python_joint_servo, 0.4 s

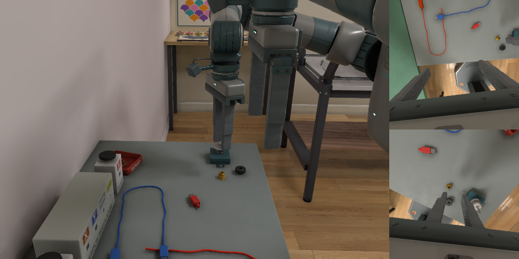R joints 106 21 -98 107 -76 84 -113, 533 -29 99, 0 0 -100, 31 -95 0, 38. L joints 118 45 -89 113 -63 101 -109, 495 224 253, 0 0 -100, 0 -100 0, 128. Torso joints 565. Camera 631 774 483, -3 -91 -40, -100 3 1
right.servo_j([1.845, 0.363, -1.702, 1.874, -1.334, 1.467, -1.974])
right.gripper.move(0.038)
left.servo_j([2.060, 0.793, -1.546, 1.977, -1.103, 1.771, -1.906])
left.gripper.move(0.128)
torso.move(0.565)

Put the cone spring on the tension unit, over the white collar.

right.servo_j([1.771, 0.309, -1.761, 1.864, -1.426, 1.392, -1.931])
left.servo_j([2.059, 0.795, -1.546, 1.980, -1.103, 1.768, -1.905])
torso.move(0.566)
